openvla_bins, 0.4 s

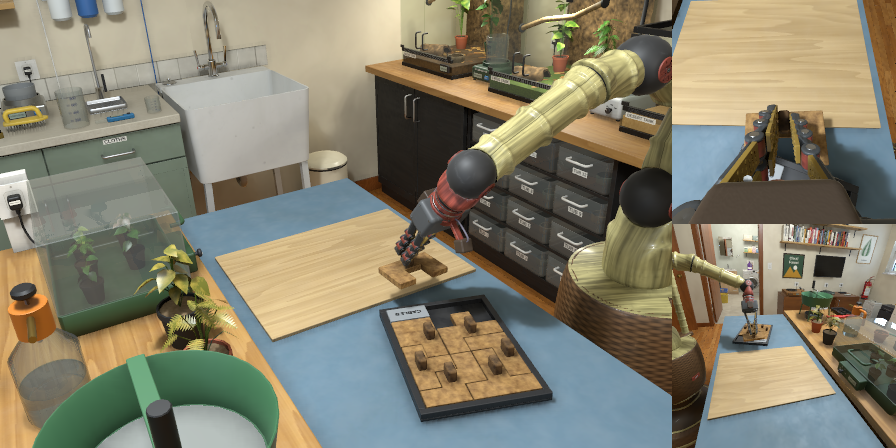R 151 55 1261, -27 50 82, 86 -25 44, 15. Base. Camera 1524, -6 -89 -44

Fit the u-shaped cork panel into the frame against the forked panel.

182 154 95 132 178 151 15 128 128 128
